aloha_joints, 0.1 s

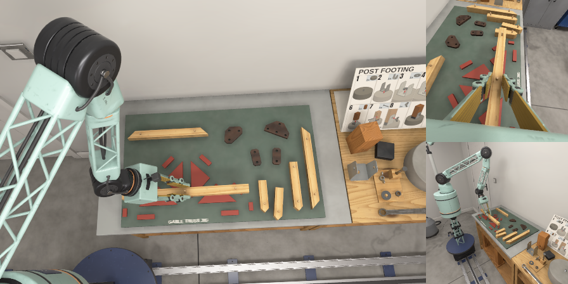R joints 36 63 141 36 -54 25, 395 -463 117, 1 -59 -81, -100 0 -1, 30. Torso joints 340. Base. Camera 131 -610 1408, 33 2 -94, -6 -100 -4
[0.631, 1.108, 2.459, 0.620, -0.939, 0.442, 0.17, 0.340, 0.000, 0.000, 0.000]

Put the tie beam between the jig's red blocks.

[0.676, 1.158, 2.498, 0.576, -1.021, 0.474, 0.10, 0.340, 0.000, 0.000, 0.000]
